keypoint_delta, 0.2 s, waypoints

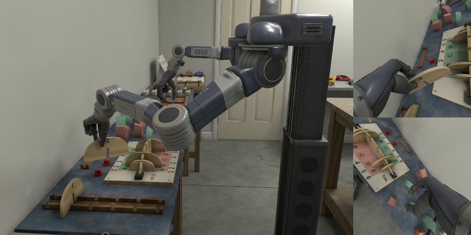R -39 351 1582, 25 97 6, -93 26 -25, 27, tips 15 26 125, 23 68 126, 7 68 126, -10 40 66, -21 39 60. L -279 406 1103, -7 99 8, 60 11 -80, 4, tips 15 -37 125, 24 -56 126, 7 -57 125, -10 -42 56, -22 -42 51. Base. Camera 553, 0 27 96, 100 1 0

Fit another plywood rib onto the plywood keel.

R500500500496501499504499501t500501500i500500500m500500500r500500500l500500500 L535492545500500506513501503t501486496i499507497m499505498r500500500l501500500 B500500500
